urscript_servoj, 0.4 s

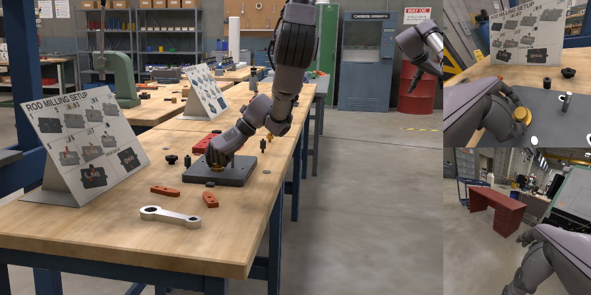R joints -6 2 123 141 96 -95, 419 -300 241, 34 -7 -94, -2 -100 7, 96, tips 15 -12 123, 26 105 124, 5 106 125, -16 106 122, -40 102 103. L joints -43 11 92 -39 -59 153, 119 462 47, 35 13 -93, 41 -91 2, 15, tips 14 -27 124, 22 -69 126, 5 -45 63, -12 -43 56, -28 -40 51. Torso joints 737. Base. Camera -1193 472 440, 97 -1 -25, -1 -100 0
servoj([-0.1020, 0.0346, 2.1508, 2.4548, 1.6804, -1.6513]) # right
rq_move(0) # right
set_thumb([0.015, -0.012, 0.123]) # right
set_index([0.026, 0.105, 0.124]) # right
set_middle([0.005, 0.106, 0.125]) # right
set_ring([-0.016, 0.106, 0.122]) # right
set_little([-0.040, 0.102, 0.103]) # right
servoj([-0.7457, 0.1996, 1.6134, -0.6761, -1.0370, 2.6639]) # left
rq_move(214) # left
set_thumb([0.014, -0.027, 0.124]) # left
set_index([0.022, -0.069, 0.126]) # left
set_middle([0.005, -0.045, 0.063]) # left
set_ring([-0.012, -0.043, 0.056]) # left
set_little([-0.028, -0.040, 0.051]) # left
set_torso([0.737])
set_base([0.000, 0.000, 0.0000])

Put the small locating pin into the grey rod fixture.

servoj([-0.7455, 0.1995, 1.6126, -0.6773, -1.0371, 2.6646]) # left
rq_move(185) # left
set_thumb([0.015, -0.017, 0.124]) # left
set_index([0.023, -0.075, 0.126]) # left
set_middle([0.005, -0.043, 0.072]) # left
set_ring([-0.012, -0.041, 0.062]) # left
set_little([-0.028, -0.039, 0.056]) # left
